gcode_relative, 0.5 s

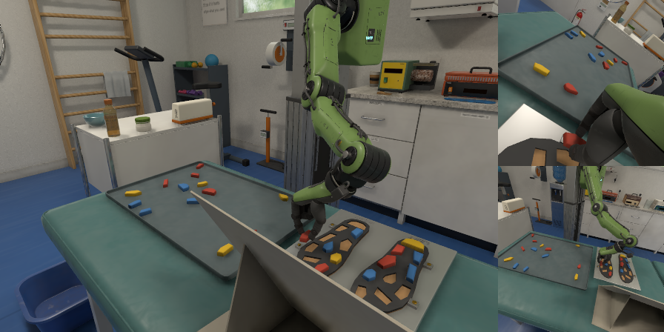R 412 -496 59, -2 -2 -100, -97 -26 2, 6, tips 15 31 124, 16 59 125, 6 45 63, -10 43 55. Base. Camera 863 -900 452, -81 46 -36, 50 87 -2

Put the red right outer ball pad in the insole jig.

G91 G1 X7.4 Y6.8 Z-18.8 A0.5 B-1.4 C0.0 S0.0
